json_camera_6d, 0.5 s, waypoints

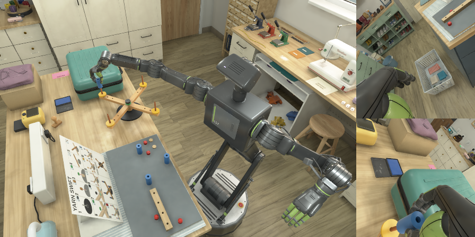R -521 -244 1559, 0 68 74, -92 -29 27, 22, tips 14 27 124, 23 65 125, 6 64 125, -10 43 56, -22 42 51. L 469 367 955, 0 69 72, 86 -38 36, 96, tips 15 12 123, 21 -106 124, 4 -106 125, -13 -107 122, -28 -104 102. Base. Camera 1150, 0 -69 -72
{"right": {"position": [-0.521, -0.244, 1.559], "rotation": [-0.400, 0.675, -0.620, -0.917, -0.291, 0.274], "gripper": 0.022, "thumb": [0.014, 0.027, 0.124], "index": [0.023, 0.065, 0.125], "middle": [0.006, 0.064, 0.125], "ring": [-0.010, 0.043, 0.056], "little": [-0.022, 0.042, 0.051]}, "left": {"position": [0.469, 0.367, 0.955], "rotation": [-0.518, -0.614, 0.595, 0.855, -0.375, 0.357], "gripper": 0.096, "thumb": [0.015, 0.012, 0.123], "index": [0.021, -0.106, 0.124], "middle": [0.004, -0.106, 0.125], "ring": [-0.013, -0.107, 0.122], "little": [-0.028, -0.104, 0.102]}, "base": [0.000, 0.000, 0.000]}

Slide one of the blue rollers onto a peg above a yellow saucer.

{"right": {"position": [-0.521, -0.213, 1.593], "rotation": [-0.400, 0.675, -0.620, -0.917, -0.291, 0.274], "gripper": 0.007, "thumb": [0.015, 0.038, 0.121], "index": [0.022, 0.059, 0.123], "middle": [0.006, 0.058, 0.123], "ring": [-0.010, 0.043, 0.055], "little": [-0.021, 0.041, 0.051]}, "left": {"position": [0.469, 0.367, 0.955], "rotation": [-0.518, -0.615, 0.595, 0.855, -0.375, 0.357], "gripper": 0.096, "thumb": [0.015, 0.012, 0.123], "index": [0.021, -0.106, 0.124], "middle": [0.004, -0.106, 0.125], "ring": [-0.013, -0.107, 0.122], "little": [-0.028, -0.104, 0.102]}, "base": [0.000, 0.000, 0.000]}
